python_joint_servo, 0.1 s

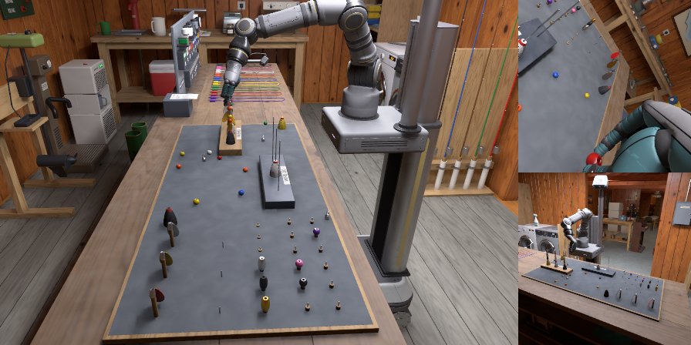R joints -59 35 -59 88 71 58 -100, 542 219 206, 26 -7 -96, 27 96 0, 4, tips 13 27 104, 13 51 105, 5 37 59. Torso joints 581. Base. Camera 519 1308 535, -6 -88 -46, -100 7 0
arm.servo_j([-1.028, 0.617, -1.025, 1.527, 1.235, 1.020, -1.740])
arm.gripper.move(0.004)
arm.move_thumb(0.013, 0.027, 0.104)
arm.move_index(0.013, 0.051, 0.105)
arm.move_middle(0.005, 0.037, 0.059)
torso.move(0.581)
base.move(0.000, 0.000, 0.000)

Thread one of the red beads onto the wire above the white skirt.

arm.servo_j([-1.261, 0.529, -1.073, 1.634, 1.155, 0.902, -1.621])
arm.gripper.move(0.000)
arm.move_thumb(0.013, 0.030, 0.104)
arm.move_index(0.014, 0.048, 0.105)
